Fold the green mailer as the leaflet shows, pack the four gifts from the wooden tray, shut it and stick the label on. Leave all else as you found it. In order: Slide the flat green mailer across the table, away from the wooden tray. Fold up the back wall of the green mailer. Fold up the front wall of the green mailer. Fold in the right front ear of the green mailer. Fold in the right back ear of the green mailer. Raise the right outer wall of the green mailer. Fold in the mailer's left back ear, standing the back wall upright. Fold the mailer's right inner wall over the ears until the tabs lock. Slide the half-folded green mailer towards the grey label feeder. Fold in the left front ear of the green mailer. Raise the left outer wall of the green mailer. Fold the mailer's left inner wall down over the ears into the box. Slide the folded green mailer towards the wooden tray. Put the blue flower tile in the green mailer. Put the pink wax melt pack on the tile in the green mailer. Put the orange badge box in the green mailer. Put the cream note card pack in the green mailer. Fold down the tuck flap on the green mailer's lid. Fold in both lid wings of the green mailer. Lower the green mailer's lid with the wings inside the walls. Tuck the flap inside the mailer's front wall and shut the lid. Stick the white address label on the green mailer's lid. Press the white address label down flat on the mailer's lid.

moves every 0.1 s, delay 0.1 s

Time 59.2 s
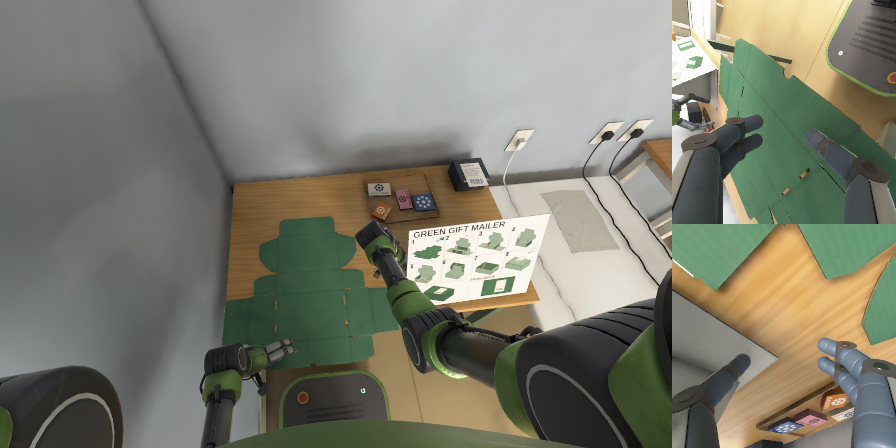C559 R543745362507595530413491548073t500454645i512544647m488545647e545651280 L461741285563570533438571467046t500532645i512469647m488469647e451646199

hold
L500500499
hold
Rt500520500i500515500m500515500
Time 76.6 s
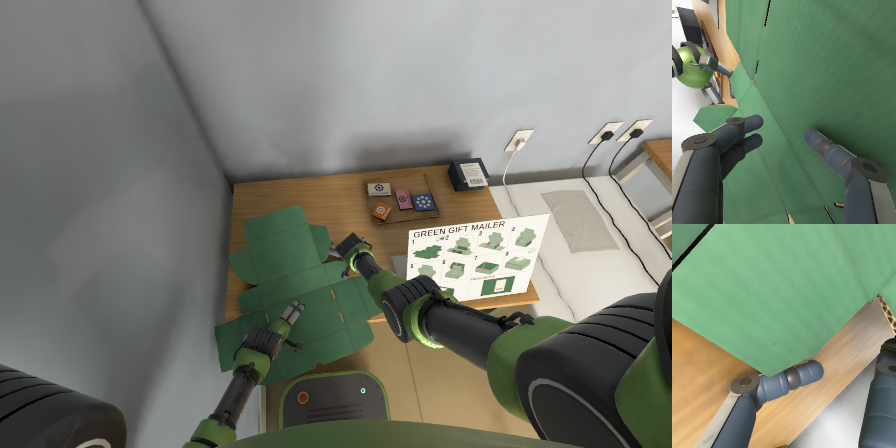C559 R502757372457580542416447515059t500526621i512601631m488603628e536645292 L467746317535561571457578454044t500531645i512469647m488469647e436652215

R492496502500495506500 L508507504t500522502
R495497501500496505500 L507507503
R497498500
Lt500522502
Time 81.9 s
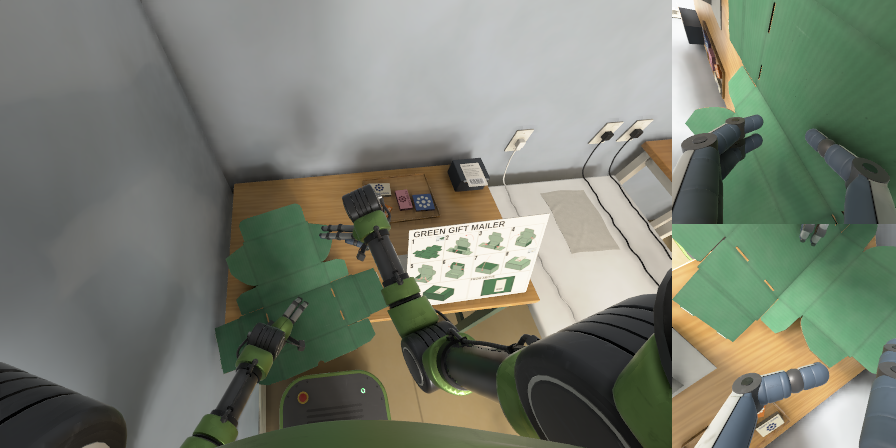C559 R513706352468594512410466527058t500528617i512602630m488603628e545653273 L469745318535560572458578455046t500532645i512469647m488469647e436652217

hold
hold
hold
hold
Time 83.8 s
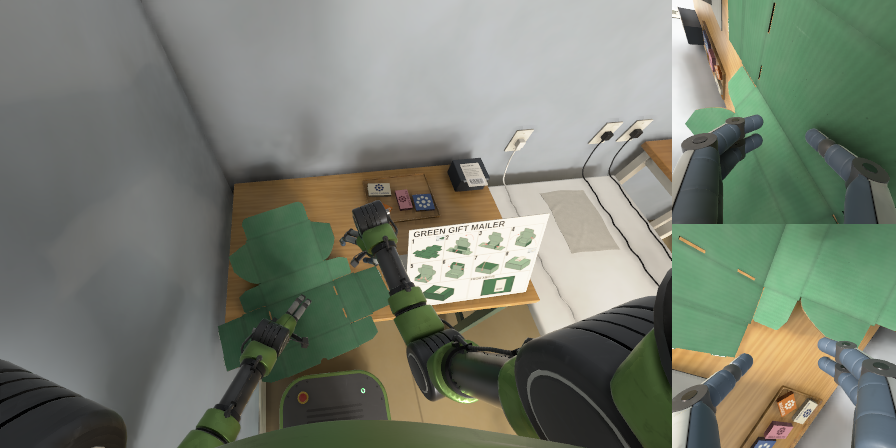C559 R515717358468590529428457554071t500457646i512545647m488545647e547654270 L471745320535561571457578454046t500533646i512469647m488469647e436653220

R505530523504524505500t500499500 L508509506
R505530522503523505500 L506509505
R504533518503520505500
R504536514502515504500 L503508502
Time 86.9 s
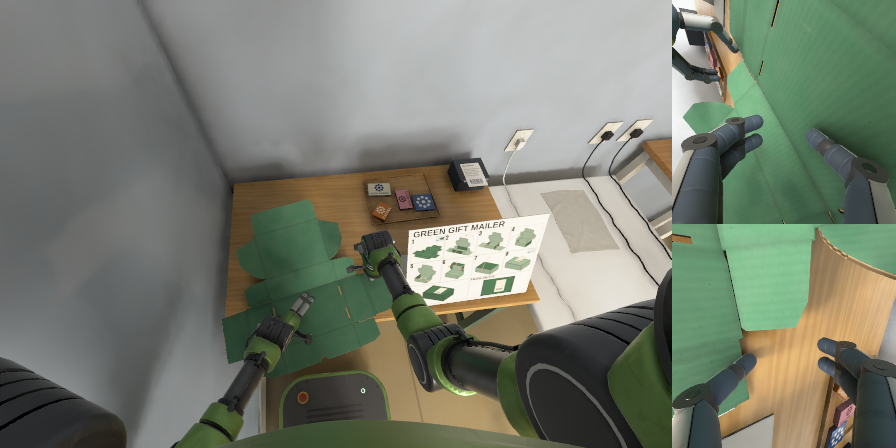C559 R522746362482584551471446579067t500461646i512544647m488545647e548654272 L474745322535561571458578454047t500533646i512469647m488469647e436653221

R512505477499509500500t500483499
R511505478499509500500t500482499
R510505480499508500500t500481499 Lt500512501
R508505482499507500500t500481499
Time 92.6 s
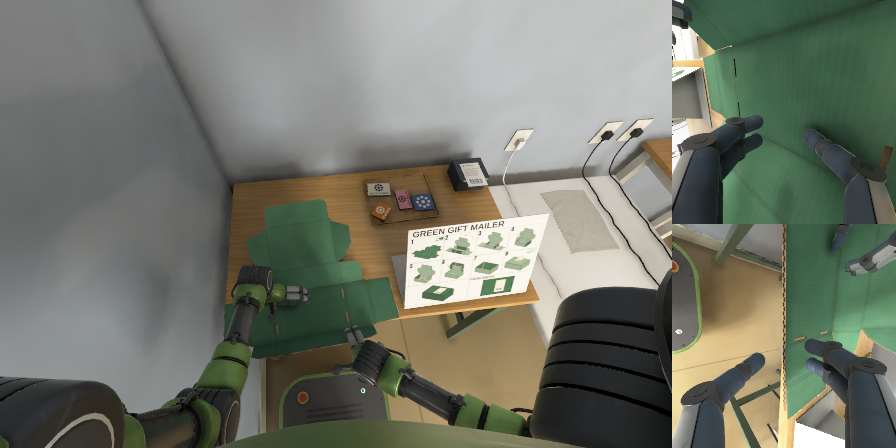C559 R512742295480577561477436573044t500470645i512531647m488531647e584648234 L468746327564577507424564493043t500529645i512469647m488469647e443656246

R499500499 Lt500529500
hold
Lt500529500
R504500505500498500500 Lt500530500
R515500516500492500500
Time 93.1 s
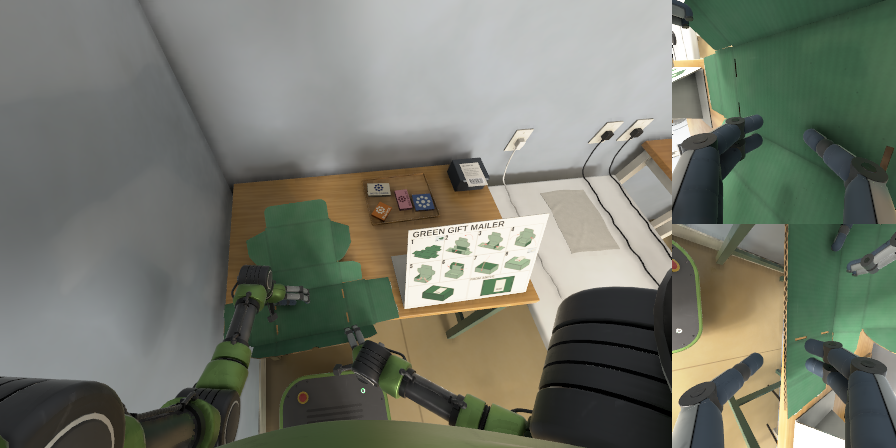C559 R512742294480577561476436573045t500468645i512531647m488531647e584648234 L468746327564576507424564493044t500530645i512469647m488469647e443656246

R523499526500487499500
R525495532500483499500 Lt500531500
R517490533500481499500
R503484531500479500500 Lt500532500
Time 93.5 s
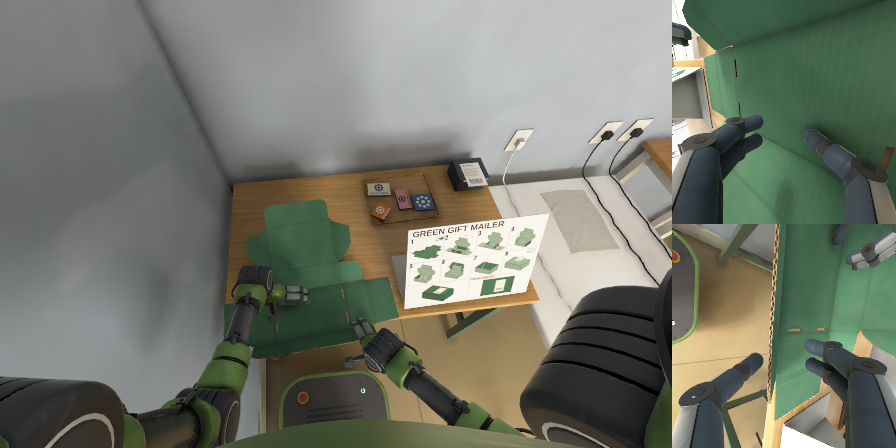C559 R517742300474577558469436571045t500468645i512531647m488531647e577648224 L468746327564576507424564493044t500530645i512469647m488469647e443656246

R490482526500478500500
R483483519500478500500
R479486513499477500500 Lt500532499
R479489508498478500500t500502500 Lt500533499
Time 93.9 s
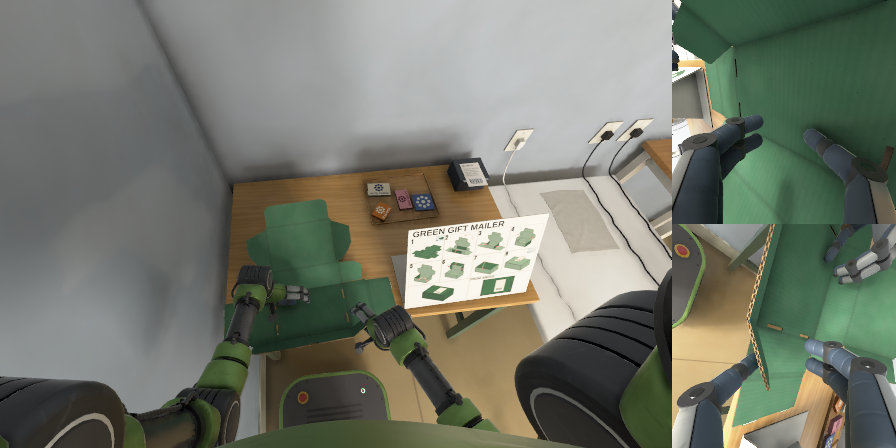C559 R517736310459577549451436560048t500466645i512531647m488531647e568649223 L468746327564576507424564493045t500531645i512469647m488469647e443656246

R478492504497478500500
R479495500496478499500t500503500
R479496498495478499500
R480498496495478499500
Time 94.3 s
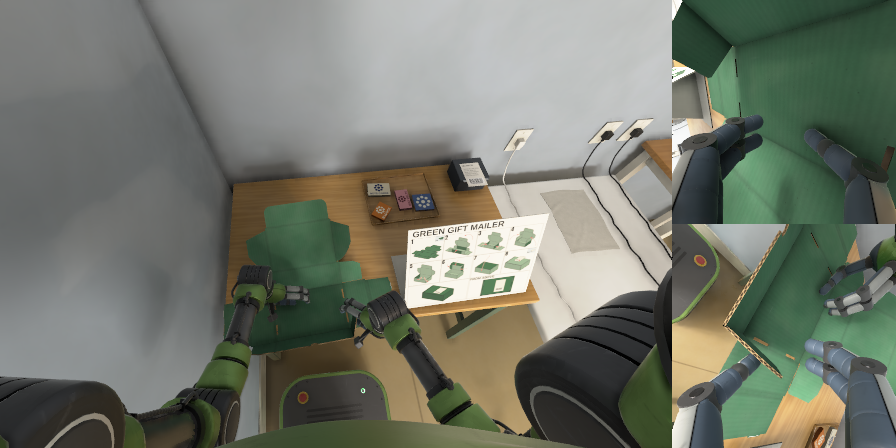C559 R510733312448578534437438547048t500466646i512531647m488531647e565652229 L468746327564577507424564493045t500531645i512469647m488469647e442656246

R480499494495478499500t500503500 Lt500533499
R480501491496478498500
R480503488497478498500
R479506484498478499500t500502500
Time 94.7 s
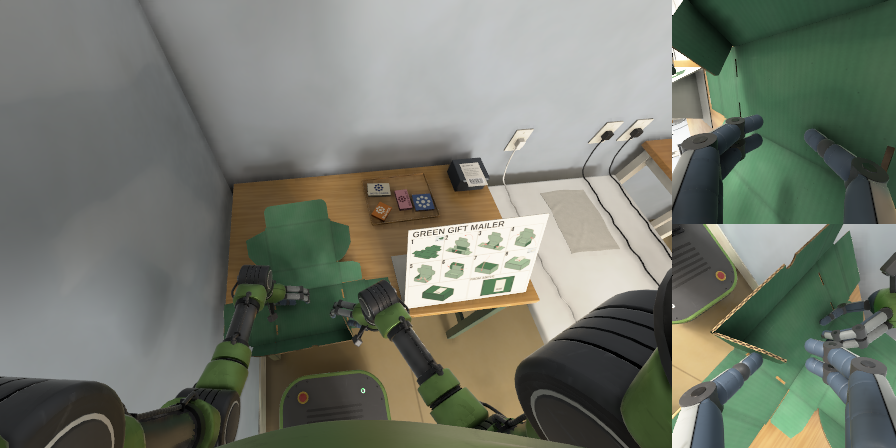C559 R504733309443581516426441533046t500468646i512531647m488531647e563653235 L468746327564577507424564493045t500531645i512469647m488469647e443656246

R489505490499480500500
R507500507500483501500
R526498524502487502500
R539500535504488502500
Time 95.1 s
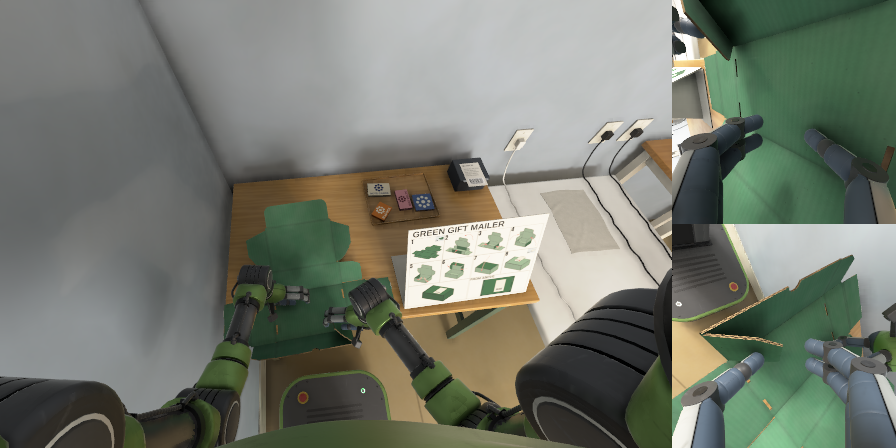C559 R499734306442581502420442517045t500469646i512531647m488531647e561654238 L468746327564577507424564493045t500531645i512469647m488469647e443656246

R543504539506487502500t500499500
R542506541506485501500
R535506541506483499500t500498500
R524505539505481496500
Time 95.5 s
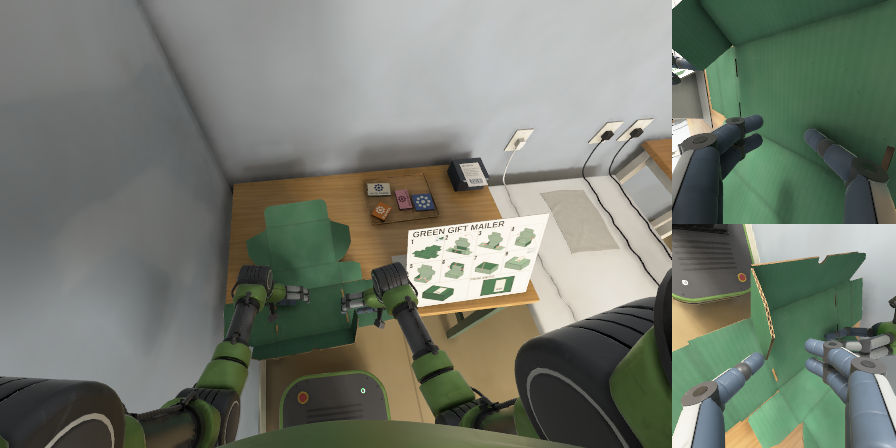C559 R512735317439579496421439502044t500469646i512531647m488531647e555655242 L468746327564576507424564493045t500531645i512469647m488469647e443656246

R514505537504479493500 Lt500534499
R507505535503478492500
R503507536503478492500
R500510538502478492500
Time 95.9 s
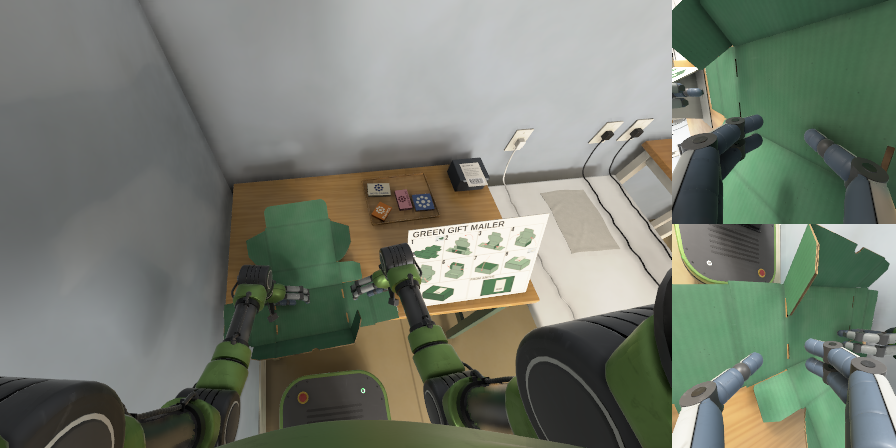C559 R520737329444582487420443481046t500468646i512531647m488531647e552656254 L468746327564577507424564493045t500531645i512469647m488469647e443656246

R497515542503478493500
R494521546503478493500
R487523544502481497500
R478519534499488502500
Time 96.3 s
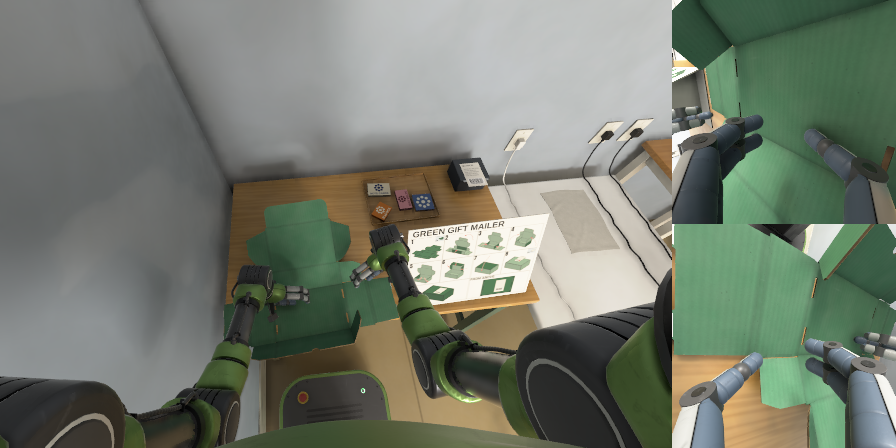C559 R520742344458587475425451456046t500468646i512531647m488531647e548654272 L468746327564577507424564493045t500531645i512469647m488469647e443656246

R472508519496497507500
R474496502494507509500
R480485490494514508500
R486476482496520505500
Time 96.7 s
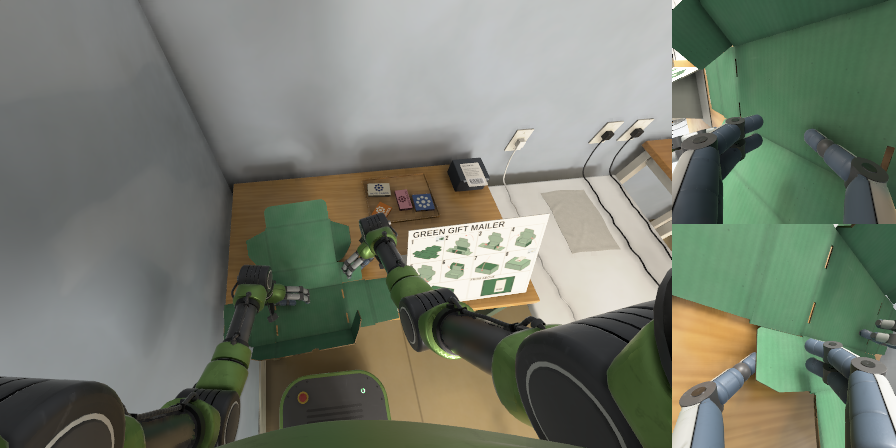C559 R513746352456584468431445452046t500468646i512531647m488531647e544648288 L468746326564577507424564492045t500531645i512469647m488469647e443656245

R487473478499522502500
R482474478501522497500
R476479482502521494500
R469485488503519491500
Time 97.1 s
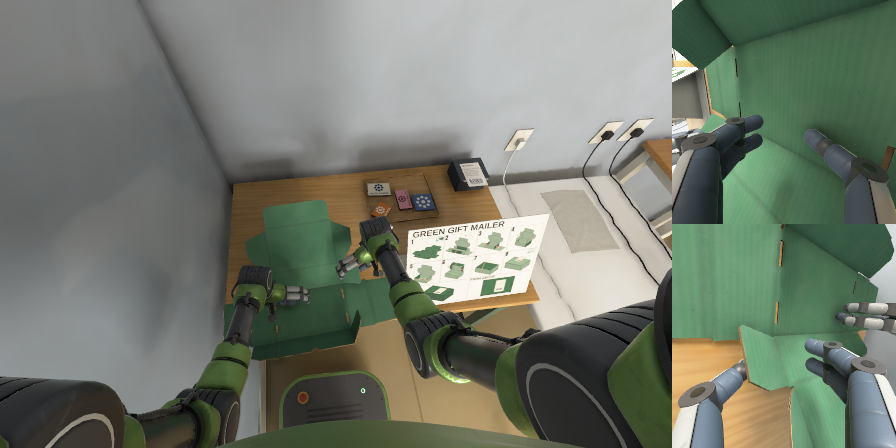C559 R508738347446582478424442470048t500466646i512531647m488531647e546653276 L468746327564577507424564493045t500531645i512469647m488469647e442656246

R466491494502515491500t500502499
R465497500502509493500t500503499
R466503505
R469508508500501500500
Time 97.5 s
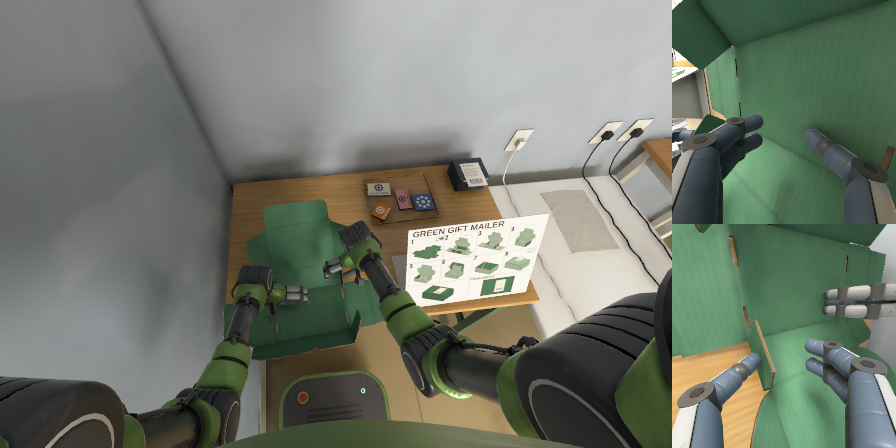C559 R498734344452587491414451484047t500467645i512531647m488531647e544654272 L468746327564577507424564493045t500531645i512469647m488469647e443656246

R481507505499501502500t500503500
R503499498499502503500
R525492491500504503500
R540488486500506503500
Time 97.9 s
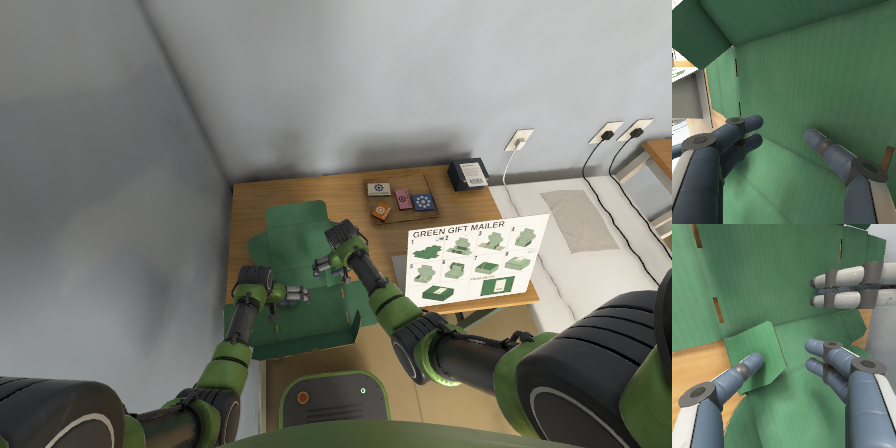C559 R491736346451587491414450486045t500469645i512531647m488531647e541652275 L469746326564576507424564492045t500531645i512469647m488469647e443656246

R546489485500508504500
R547493484500510504500t500499500
R544500480500513504500t500498500
R536511472500515504500
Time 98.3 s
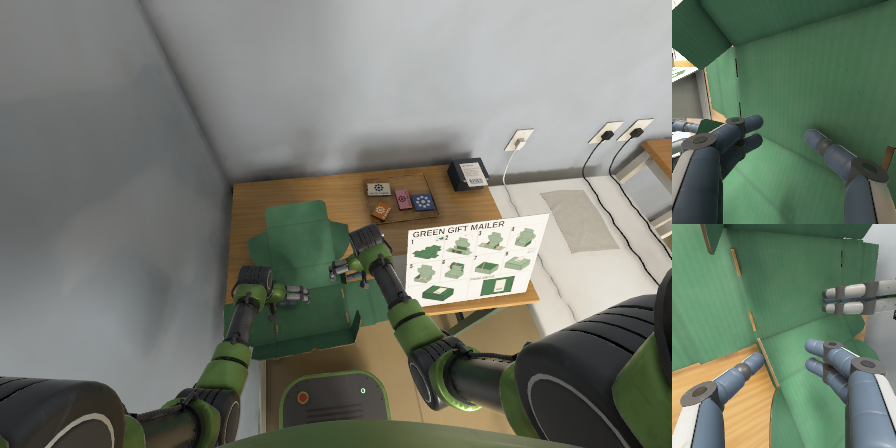C559 R505733342447585496416447493044t500470645i512531647m488531647e548655265 L468746327564577507424564493045t500531645i512469647m488469647e443656246

R527520465500516504500
R522526461500516503500
R516523466500514503500
R510515478
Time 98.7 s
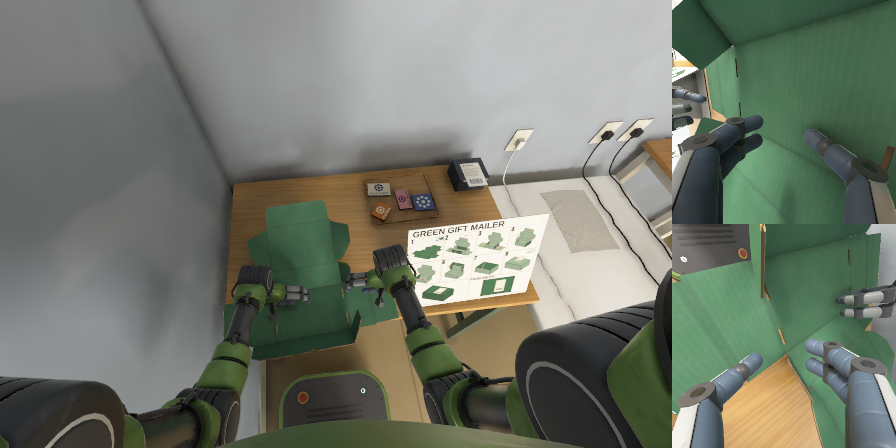C559 R516738332443582505418443508046t500468645i512531647m488531647e553656251 L468746327564577507424564493045t500531645i512469647m488469647e443656246

hold
hold
hold
hold
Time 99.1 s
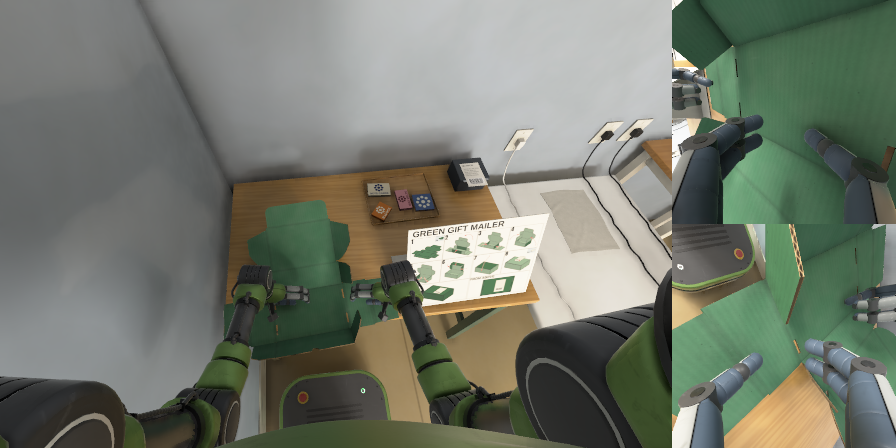C559 R519742327442581510420441514046t500468645i512531647m488531647e554655245 L468746327564577507424564493045t500531645i512469647m488469647e443656246

hold
hold
R498500499
hold
R498500499
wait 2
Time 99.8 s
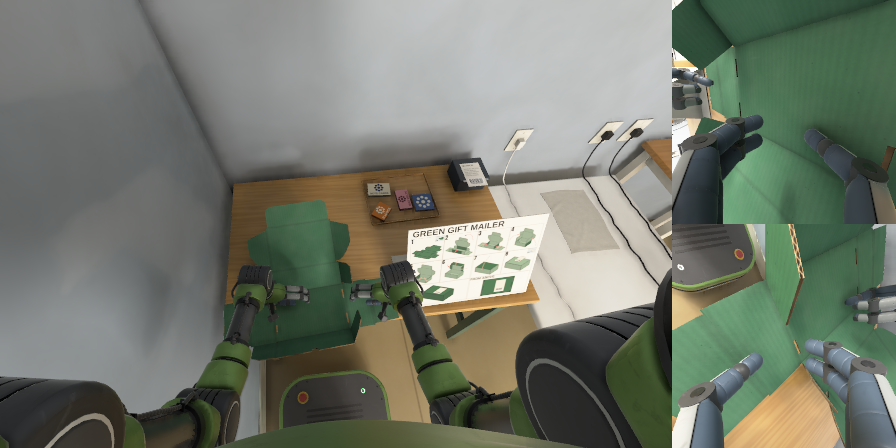C559 R519742326442581510420441514046t500468645i512531647m488531647e554655245 L468746327564577507424564493045t500531645i512469647m488469647e443656246

R498508499 L498508494
R497515499 L498507494
R497519499 L497506494
R498517500 L497505494
R498512498500501500500
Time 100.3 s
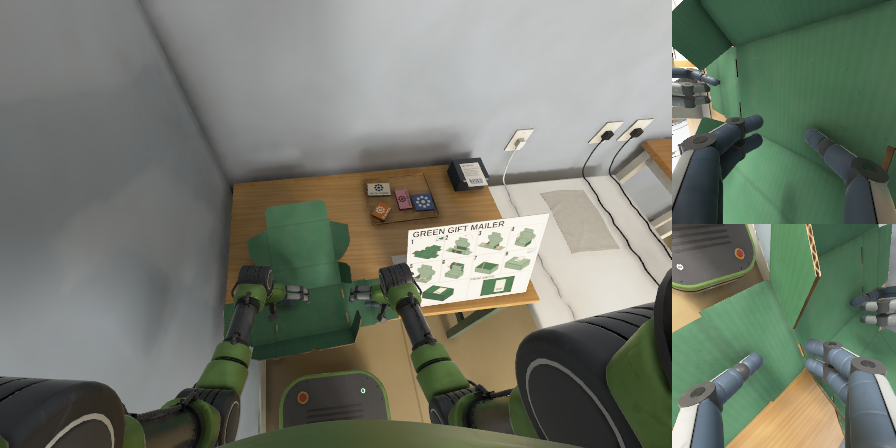C559 R519746326442581510420441514046t500468645i512531647m488531647e554656246 L468746327564577507424564493046t500532645i512469647m488469647e443656246

R499507496
R498505494500502500500t500495502 Lt500530498
R497504491500503500500t500493502
R497504489500504500500t500491503 Lt500529499
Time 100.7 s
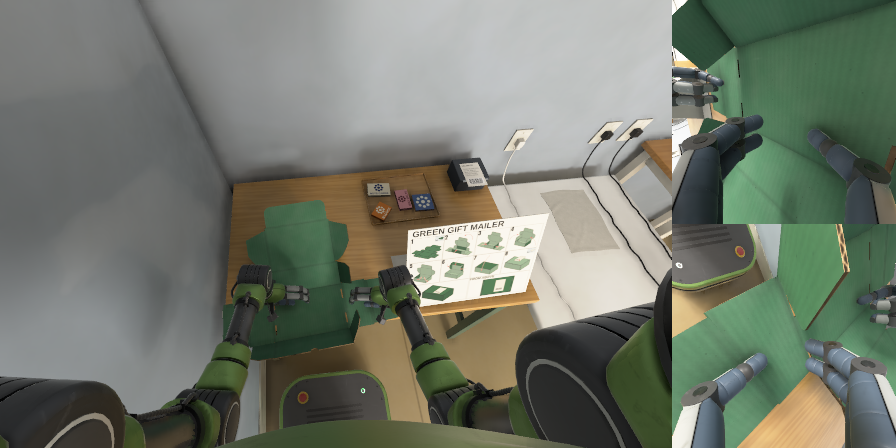C559 R519748326442581511420441514041t500473644i512531647m488531647e554656247 L468745327564577507424564493049t500535646i512469647m488469647e442656246

R498503488500504500500t500489503 Lt500528499
R498504487499504500500t500488503
R498504488499503500500t500487503 Lt500527499
R498504490499503500500t500485503
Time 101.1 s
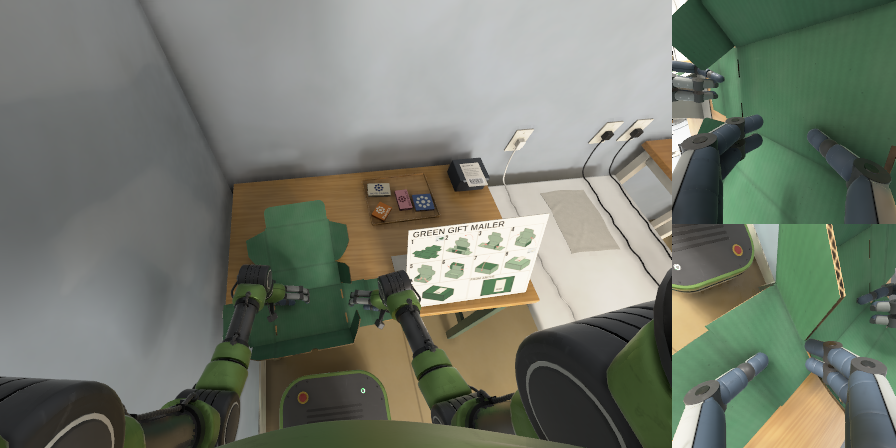C559 R519748324443581514421442518040t500474644i512531647m488531647e555655243 L468745327564577507424564493049t500535646i512469647m488469647e443656246

R499504490t500484503 Lt500526499
R499505491499502500500t500483502
Rt500483502
Rt500482502 Lt500525500
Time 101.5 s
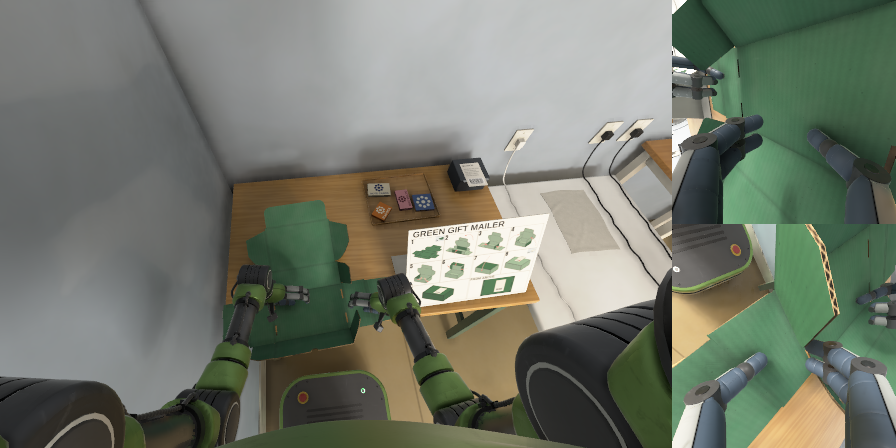C559 R518747322444581516421442520041t500473645i512531647m488531647e555655241 L468746327564577507424564493048t500534646i512469647m488469647e443656246

Rt500481502
Rt500480502
Rt500479501 Lt500524500
R500501498498502500500t500478501
R502492504498505500500t500478501 Lt500524500
R504487517498510499500t500478501
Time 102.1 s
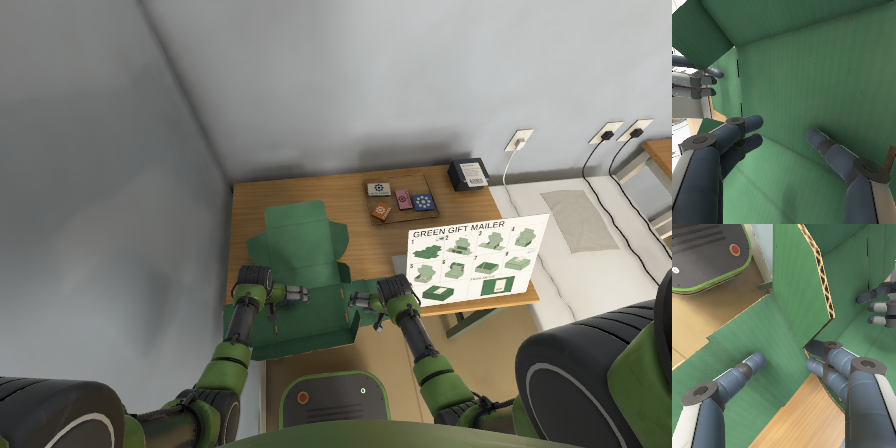C559 R518747322444581516422442521044t500470645i512531647m488531647e556655241 L468746327564576507424564493048t500534646i512469647m488469647e443656246

R506488533499516499500t500481501 Lt500523500
R506493545499520498500t500490500
R506497550499523498500t500499500
R503498551499523497500t500509500
